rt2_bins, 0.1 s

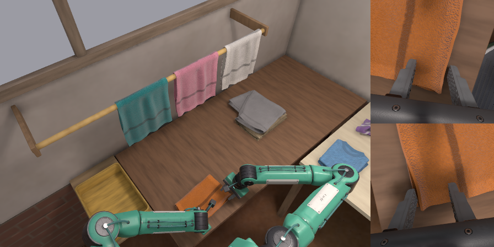R 399 -337 44, 26 26 -93, 96 5 28, 44. L 383 -148 40, 28 -23 -93, -96 -5 -27, 44. Base. Camera 34 140 1258, 53 -37 -76, -61 -79 -4

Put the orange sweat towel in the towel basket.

0 124 127 130 127 132 128 152 125 128 130 127 132 128 152 128 128 128
